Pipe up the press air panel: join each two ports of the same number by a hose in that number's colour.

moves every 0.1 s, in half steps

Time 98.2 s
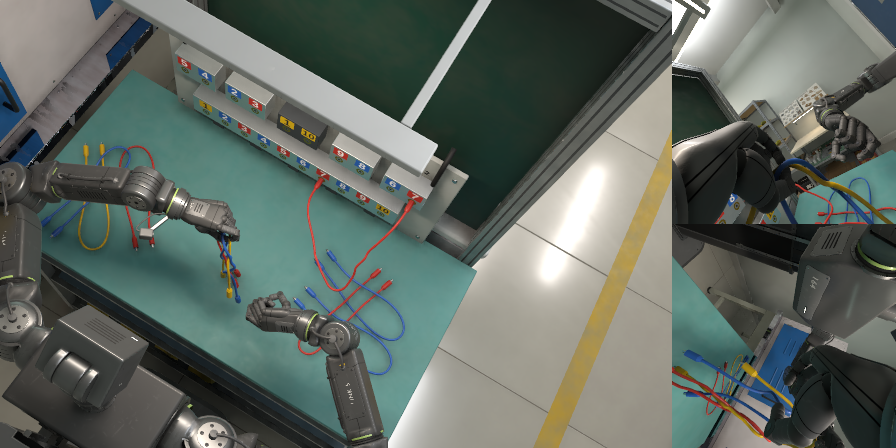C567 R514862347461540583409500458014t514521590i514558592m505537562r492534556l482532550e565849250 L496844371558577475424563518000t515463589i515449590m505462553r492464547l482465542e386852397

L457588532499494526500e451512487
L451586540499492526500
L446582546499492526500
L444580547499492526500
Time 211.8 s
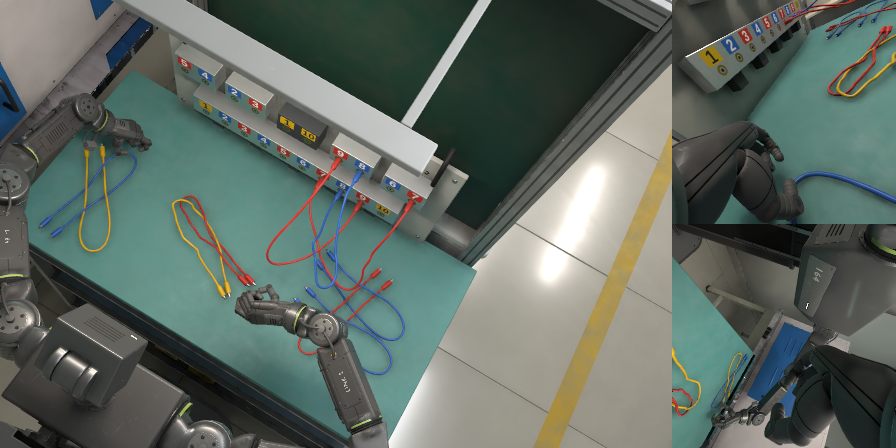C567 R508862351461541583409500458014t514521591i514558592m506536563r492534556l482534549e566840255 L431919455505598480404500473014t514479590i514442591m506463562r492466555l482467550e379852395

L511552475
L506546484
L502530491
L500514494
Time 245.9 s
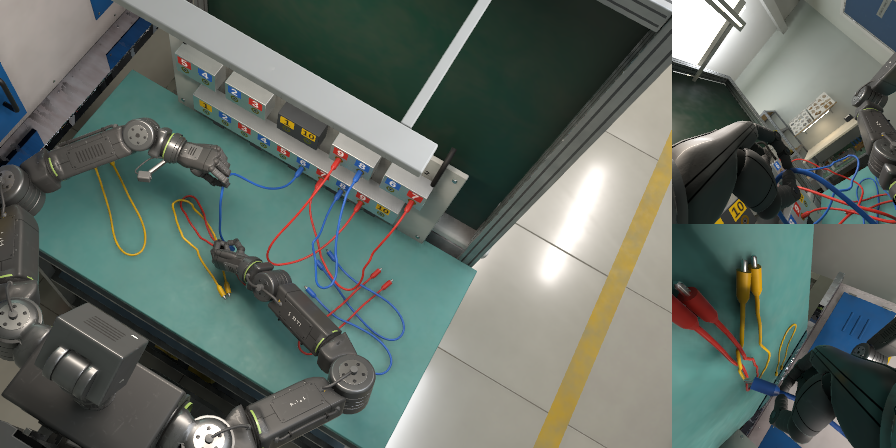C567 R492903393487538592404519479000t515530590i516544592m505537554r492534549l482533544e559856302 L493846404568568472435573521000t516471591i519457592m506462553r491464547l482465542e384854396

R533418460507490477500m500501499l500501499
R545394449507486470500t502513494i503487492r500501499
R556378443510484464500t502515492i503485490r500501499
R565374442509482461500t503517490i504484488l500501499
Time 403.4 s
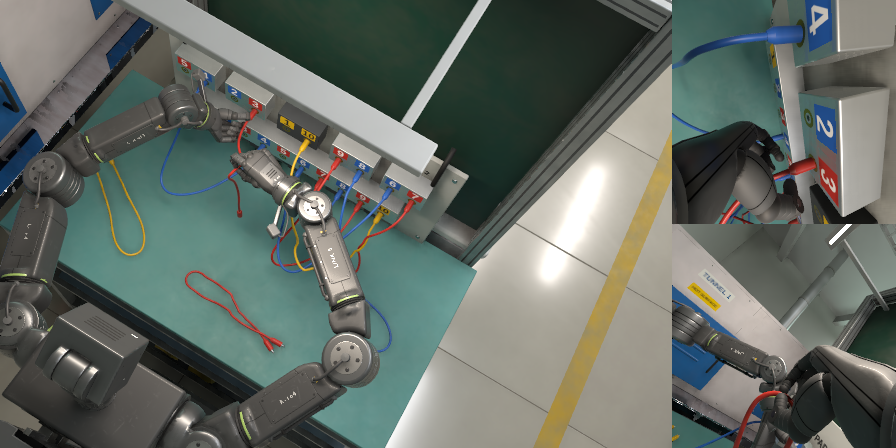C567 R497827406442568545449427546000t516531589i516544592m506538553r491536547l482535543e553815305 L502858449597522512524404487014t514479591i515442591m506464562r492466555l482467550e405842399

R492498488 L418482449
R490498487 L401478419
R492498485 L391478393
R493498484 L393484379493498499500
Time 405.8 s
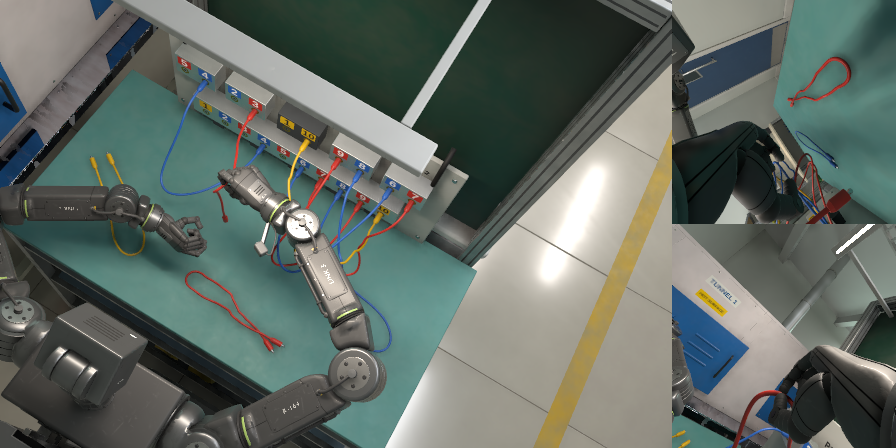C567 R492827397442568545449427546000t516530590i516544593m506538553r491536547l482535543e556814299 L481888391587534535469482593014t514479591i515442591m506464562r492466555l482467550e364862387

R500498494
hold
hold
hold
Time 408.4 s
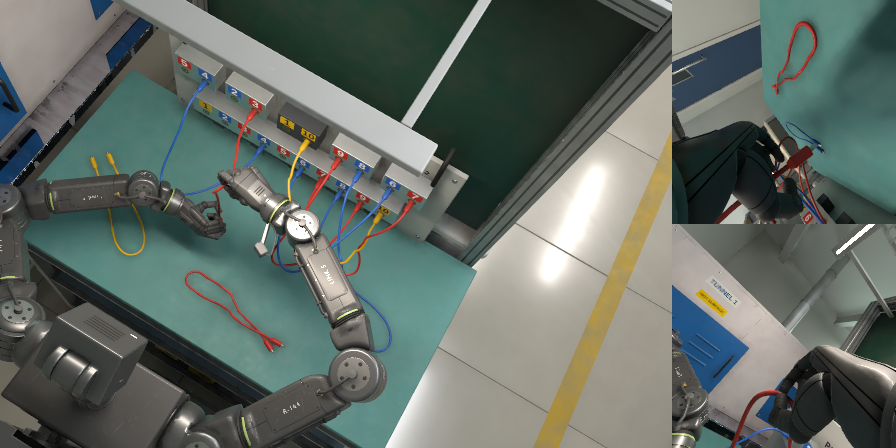C567 R492827396442568545449427546000t516530590i516544593m506538553r491536547l482535543e556814298 L491891403588532536469478593010t514477591i514445591m506464562r492466555l482467550e375867390

Li500505500
Lt500498500i500505500
hold
Lt500498500i500505500
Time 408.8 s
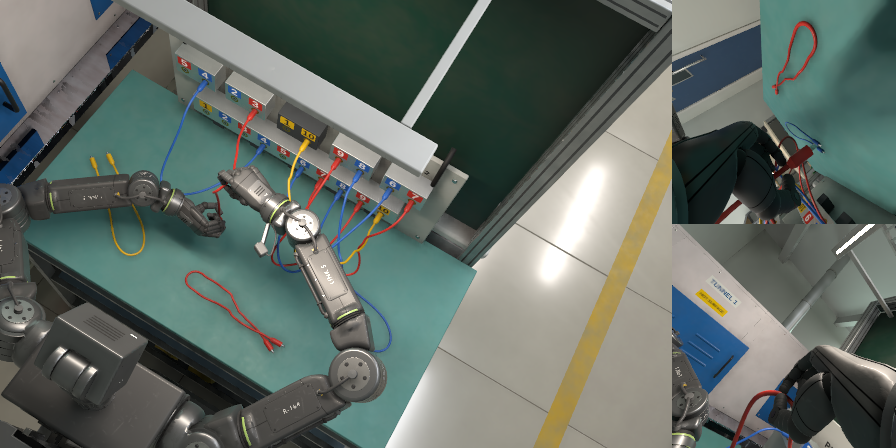C567 R492827396442568545449427546000t516530590i516544593m506538553r491536547l482535543e556814298 L491891403588532536469478593004t514474591i515450592m506464562r492466555l482467550e375867390

Lt500498500i500505500
Lt500497500i501505500
Lt500496500i501505500
Lt500496500
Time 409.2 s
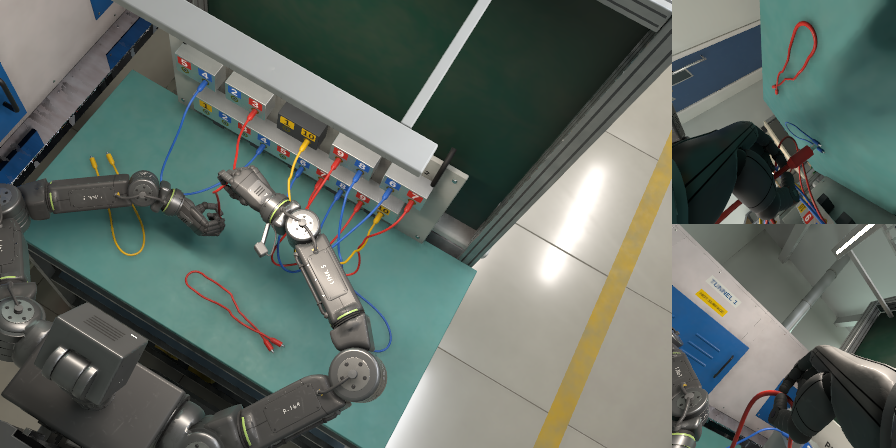C567 R492827396442568545449427546000t516530590i516544593m506538553r491536547l482535543e556814298 L491891403588532536469478593000t514471591i516455592m506464562r492466555l482467550e375867390

Lt500496500i500505499
Lt500495499i500505498
Lt501495497i501505497
Lt502486492i503513491m500500498r500500498l501500499
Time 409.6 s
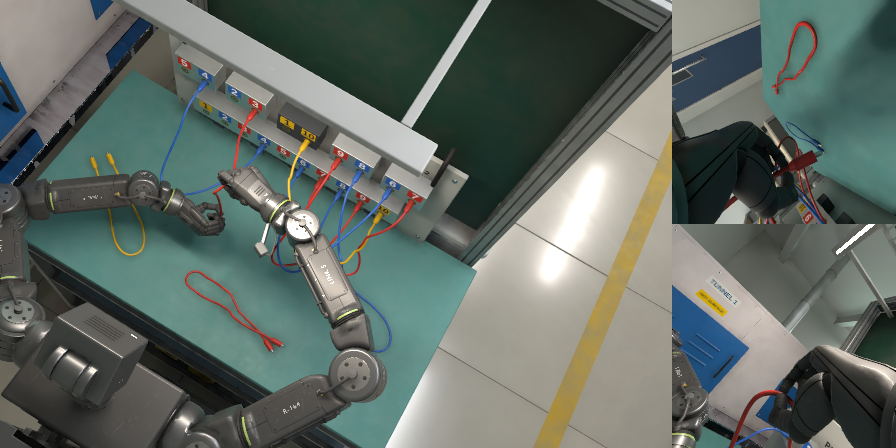C567 R492827396442568545449427546000t516530590i516544593m506538553r491536547l482535543e556814298 L491891403588532536469478593000t514470592i516456593m506464562r492466555l482467550e375867390

Lt504479486i505519484m500500497l501500498
Lt504477484i505521482r500500497
Lm500500497l500500498
Lr500500498l500500498
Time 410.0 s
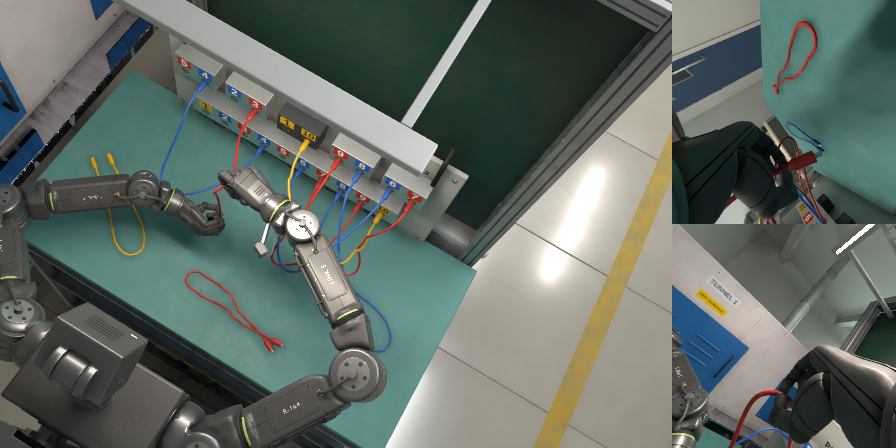C567 R492827396442568545449427546000t516530590i516544593m506538553r491536547l482535543e556814298 L491891403588532536469478593000t514469590i516456591m506464559r492466553l482467547e375867390

Lm500500497r500500498
Lr500500498l500500498
Lm500500497r500500498
Ri502492494 Lr500500498l500499498
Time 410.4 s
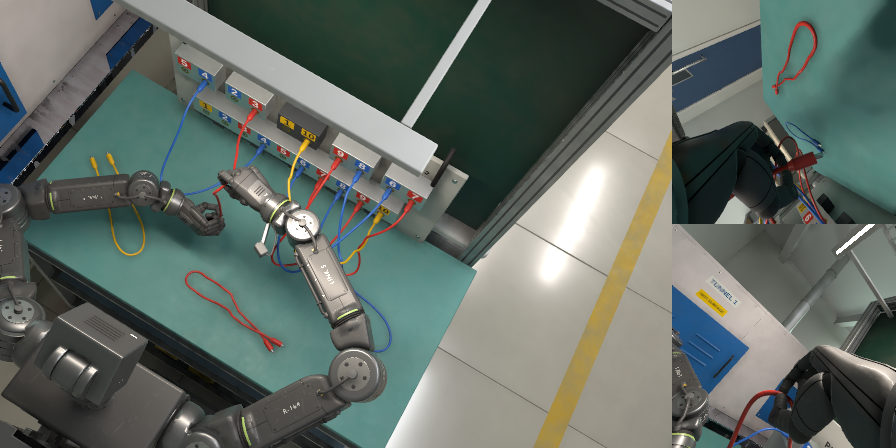C567 R492827396442568545449427546000t516530590i516544593m506538553r491536547l482535543e556814298 L491891403588532536469478593000t515469590i516456591m506463556r492466551l482467545e375867390

Rt499503498i501497496m500500502r500500501l500500501 Lm500500498r500500498
Rt499496500i500506498m500499506r500498505l500499503 Lm500499498r500499498l500499498
Rt499491501i499513499m500500506l501497505
Rt499490501i498513499m500499507r500499507l501498506 Lr500499499l500499499
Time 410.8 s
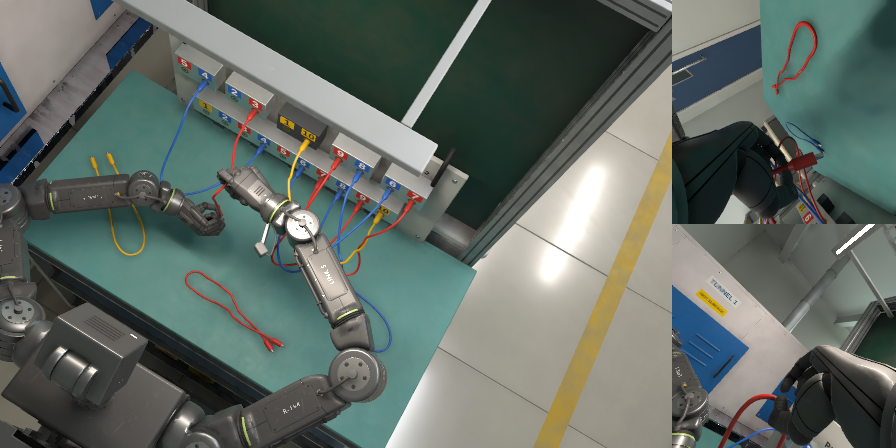C567 R492827396442568545449427546004t515527590i516549591m506537557r491534551l482534546e556814298 L491891403588532536469478593000t515469590i516456591m506463553r492466548l482465543e375867390

R500498497t499493501 Lr500499499
Rt499498500i499503500m500500503
Lr500499499
hold
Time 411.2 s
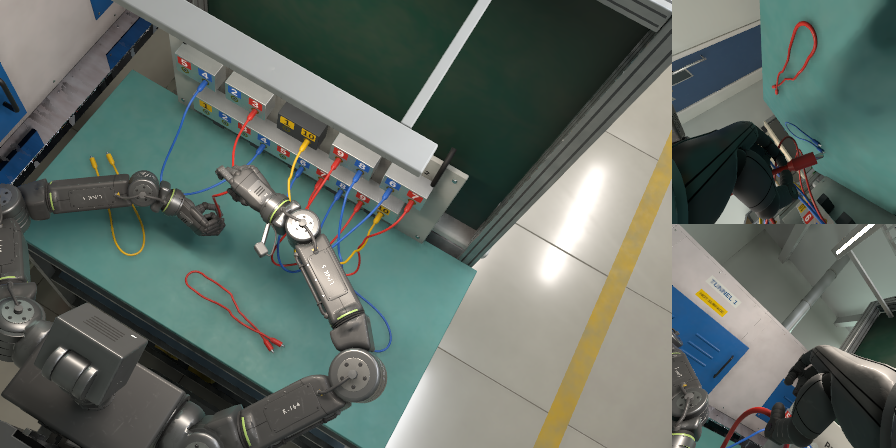C567 R492827396442568545449427546014t514521590i514558591m506537562r491534555l482533550e556814298 L491891403588531536469478593000t515469590i516456591m506462553r492464547l482465543e375867390

hold
R501496496
R509486489
R521476481 L500496497503500503500
R537468466497502500500e507484461 L502490501513506506500
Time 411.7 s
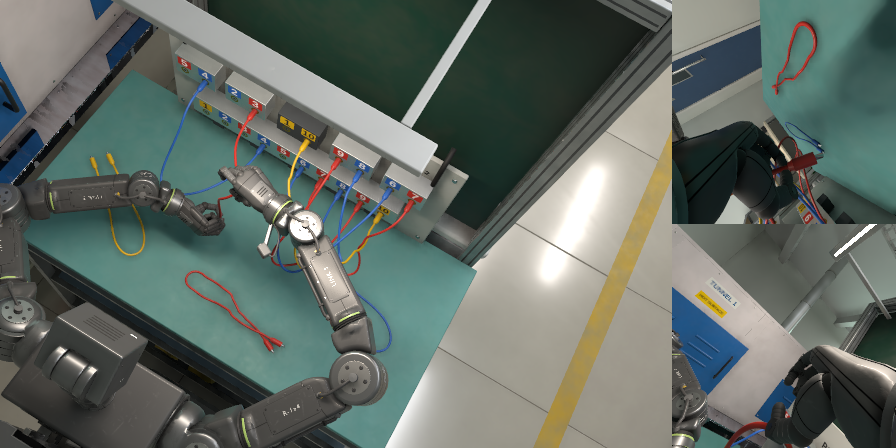C567 R494825395442568545449427546014t514521590i514558591m506537562r491534555l482533550e557813297 L491891403587532537469478593000t515469590i516456591m506462553r492464547l482465543e375867390

R548472452493506499500e511482444 L502482504527514512500e517470517
R557496436485512496500e513478422 L504470511543526520500
R563522425478520492500e512476408 L504460517555532528500
R567546418471524491500e506474400 L505458525564538533500
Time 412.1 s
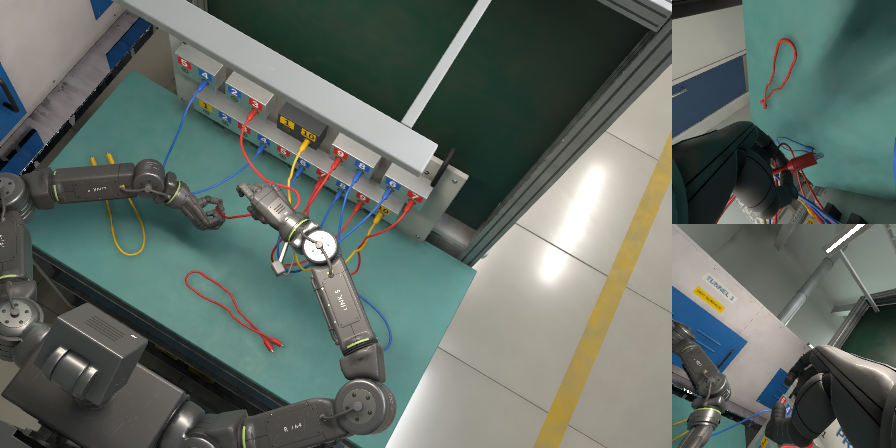C567 R504825384448573544452433556014t514521590i514558591m506537562r491534555l482533550e559809284 L492886406589533532487452587000t515469590i516456591m506462553r492464547l482465543e379860394

R567556415469526490500 L503464534568538534500
R565560416468526491500 L501472545568540534500
R565562416469526490500 L498480558568540534500
R565562416468526491500 L496490570568540534500
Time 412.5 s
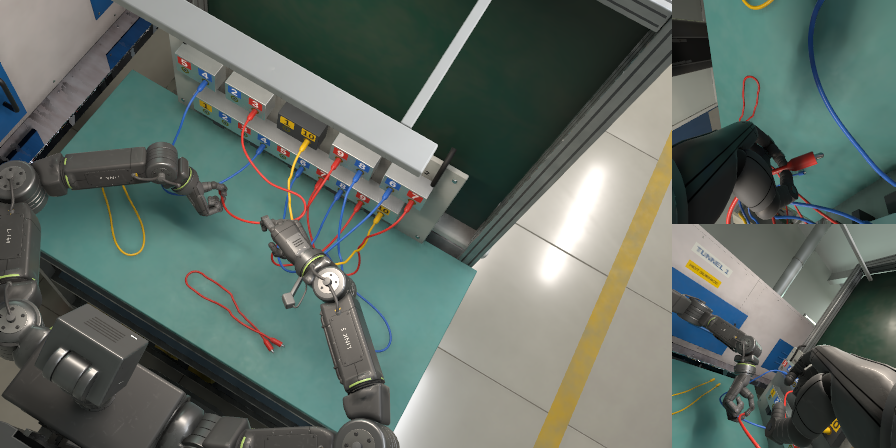C567 R516836370458583537460446574014t514521590i514558591m506537562r491534555l482533550e558805267 L492882414589539525518422560000t515469590i516456591m506462553r492464547l482465543e387851397

R565562416468526489500 L497498578568540534500
R565562416468528489500 L499510585569540532500
R565562416468528489500 L503520589568540531500
R565562416468528489500 L506534589565538529500
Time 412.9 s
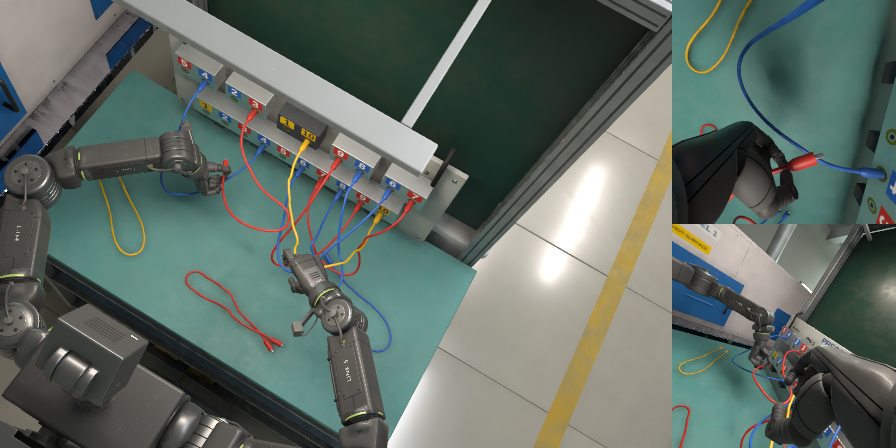C567 R527847355467590527471463588014t514521590i514558591m506537562r491534555l482533550e554802253 L492884428586547521544412517000t515469590i516456591m506462553r492464547l482465543e395846399

R564562418467526490500 L512544586557534525500
R562558424468524489500e464468462 L515552578553530521500
R556552430471522491500e468470473 L519556571545528517500
R545542444476518491500e473474485 L517552561541524514500
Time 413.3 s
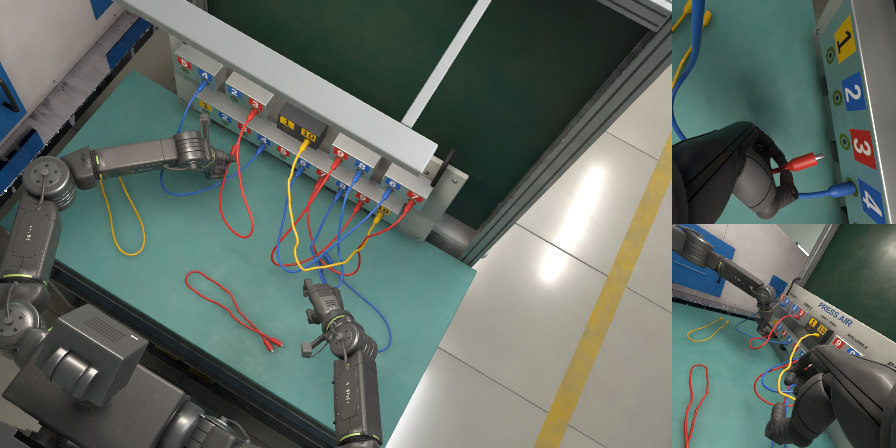C567 R538858342474595516482480596014t514521590i514558591m506537562r491534555l482533550e548797244 L495893442584551519555418482000t515469590i516456591m506462553r492464547l482465543e403847399

R533530457482514493500 L514546551532520511500
R518516476 L507530532522512508500
R507506488 L503516515
hold
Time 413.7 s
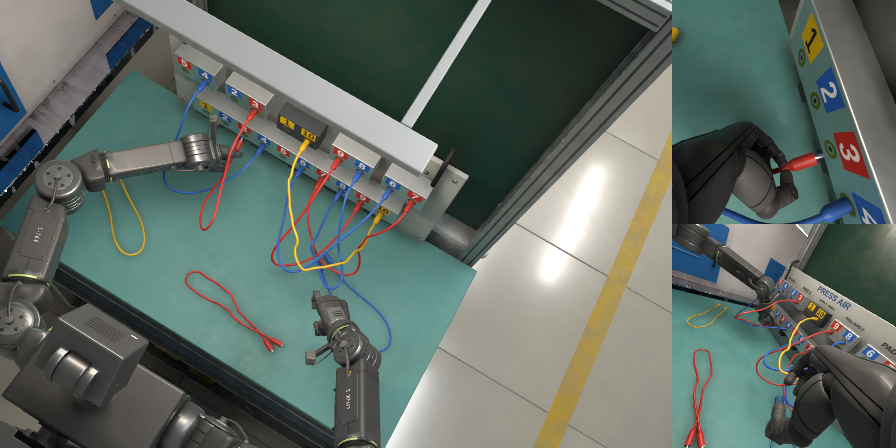C567 R542861338477597511487486598014t514521590i514558591m506537562r491534555l482533550e545795243 L497898448583553520556424468000t515469590i516456591m506462553r492464547l482465543e407849398

L498502499501500498500t503482490i504518488r499499500
Lt502486493i503514491m500499499r499499499l500500499
Lt501489495i502511494
hold
